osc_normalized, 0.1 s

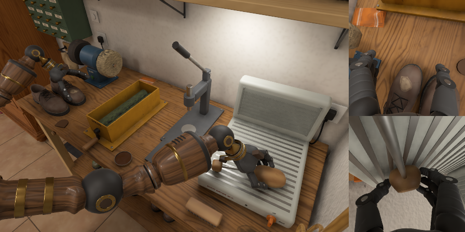R 731 -703 914, 36 -59 -72, 92 33 20, 63, tips 0 -43 145, 23 35 147, 0 38 147, -23 28 146. L 685 253 926, 36 -42 -84, -93 -26 -27, 126, tips 0 76 145, 23 -74 147, 0 -74 147, -23 -74 147. Camera 236 -714 1550, 59 45 -67, 59 -81 -3

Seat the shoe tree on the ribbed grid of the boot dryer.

[0.004, 0.000, -0.020, 0.000, 0.000, 0.000, 0.24, 0.000, 0.000, 0.000, 0.000, 0.000, 0.000, 0.000, 0.000, 0.000, 0.000, 0.000, 0.000, 0.000, 0.000, 0.000, 0.000, 0.000, 0.000, -1.00, 0.000, 0.000, 0.000, 0.000, 0.000, 0.000, 0.000, 0.000, 0.000, 0.000, 0.000, 0.000]
